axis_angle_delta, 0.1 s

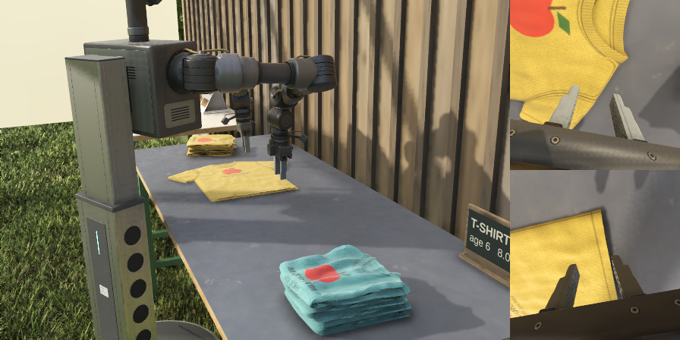R 473 -200 65, 3 6 -100, -47 -88 -7, 46. L 655 142 67, 0 -8 -100, 58 81 -7, 44. Base. Camera -1005 -1460 673, 70 65 -29, 68 -74 -3

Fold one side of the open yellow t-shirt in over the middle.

right position: 0.3 0.1 -2.5; rotation: -0.86 -0.35 -0.38 0.1
left position: 0.0 0.1 -2.5; rotation: 0.49 0.76 -0.43 0.7; gripper: 4.6
base: 0.0 0.0 0.0
